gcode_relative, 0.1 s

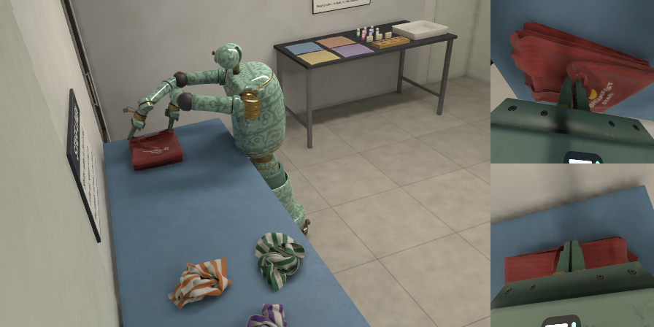R 740 -74 926, 59 7 -80, 13 -99 1, 2. L 512 -99 923, 37 5 -93, -13 99 0, 6. Base. Camera 411 2193 1986, -12 -85 -51, -98 19 -9

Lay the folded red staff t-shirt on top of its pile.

T1 G91 G1 X0.0 Y-2.2 Z-1.4 A0.4 B0.3 C0.0 S0.0
T2 G91 G1 X-0.1 Y-2.4 Z-1.3 A-0.1 B0.5 C0.0 S4.3
